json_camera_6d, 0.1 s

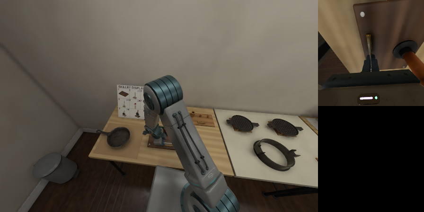R 32 272 775, 34 69 65, 12 -71 69, 2. Base. Camera 792, 0 -70 -71
{"arm": {"position": [0.032, 0.272, 0.775], "rotation": [-0.934, 0.155, 0.322, 0.121, -0.711, 0.693], "gripper": 0.002}, "base": [0.000, 0.000, 0.000]}

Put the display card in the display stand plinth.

{"arm": {"position": [0.032, 0.272, 0.775], "rotation": [-0.934, 0.155, 0.323, 0.121, -0.711, 0.693], "gripper": 0.020}, "base": [0.000, 0.000, 0.000]}
